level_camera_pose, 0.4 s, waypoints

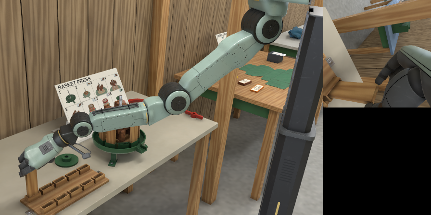R -410 786 1113, -51 77 39, -60 0 -80, 26, tips 19 25 148, 20 88 150, 8 52 89, -13 49 80. Base. Camera 930, 3 41 91, 100 -8 0
R398696528449577539440500420026t500500500i500500500m500500500r500500500 B500500500

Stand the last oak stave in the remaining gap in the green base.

R398698528449577539440500420027t500501500r500500499
